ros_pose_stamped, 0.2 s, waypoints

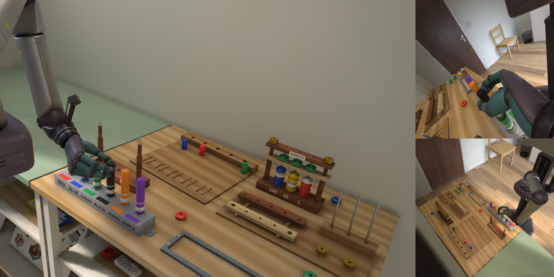R 357 -43 125, 53 -74 -41, -81 -59 2, 24, tips 15 27 124, 24 67 125, 6 67 125, -10 40 61, -21 40 55. Base. Camera -161 -701 616, 75 51 -42, 60 -79 11
pose: {position: {x: 0.3574, y: -0.0426, z: 0.1252}, orientation: {x: 0.752, y: -0.376, z: 0.478, w: 0.254}}
gripper: {position: 0.0245}
thumb: {thumb_x: 0.0150, thumb_y: 0.0272, thumb_z: 0.1239}
index: {index_x: 0.0238, index_y: 0.0667, index_z: 0.1253}
middle: {middle_x: 0.0058, middle_y: 0.0667, middle_z: 0.1250}
ring: {ring_x: -0.0099, ring_y: 0.0404, ring_z: 0.0612}
little: {little_x: -0.0214, little_y: 0.0395, little_z: 0.0555}
base: {forward: 0.0000, left: 0.0000, turn_left: 0.000}

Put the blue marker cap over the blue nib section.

pose: {position: {x: 0.3573, y: -0.0425, z: 0.1252}, orientation: {x: 0.752, y: -0.376, z: 0.478, w: 0.254}}
gripper: {position: 0.0250}
thumb: {thumb_x: 0.0153, thumb_y: 0.0276, thumb_z: 0.1240}
index: {index_x: 0.0238, index_y: 0.0662, index_z: 0.1252}
middle: {middle_x: 0.0058, middle_y: 0.0668, middle_z: 0.1250}
ring: {ring_x: -0.0099, ring_y: 0.0403, ring_z: 0.0646}
little: {little_x: -0.0214, little_y: 0.0395, little_z: 0.0575}
base: {forward: -0.0002, left: 0.0000, turn_left: 0.000}
